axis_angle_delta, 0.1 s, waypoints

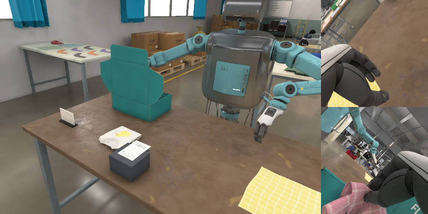R 416 -378 962, 1 61 -79, 1 79 61, 0, tips 13 36 125, 20 49 125, 5 50 126. L 508 268 903, 0 0 -100, -98 20 0, 31, tips 16 -24 124, 21 -70 125, 4 -69 125. Base. Camera 1413 339 1395, -76 -50 -42, -56 83 3

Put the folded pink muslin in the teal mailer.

right position: 0.0 -1.7 -1.2; rotation: 0.97 0.14 -0.21 0.1; thumb: 0.3 2.1 -0.7; index: -0.1 -1.2 -0.5; middle: 0.0 -0.5 -0.3
left position: 0.1 -0.1 0.0; gripper: 3.1; thumb: 0.0 0.0 0.0; index: 0.0 0.0 0.0; middle: 0.0 0.0 0.0
base: 0.0 0.0 0.0
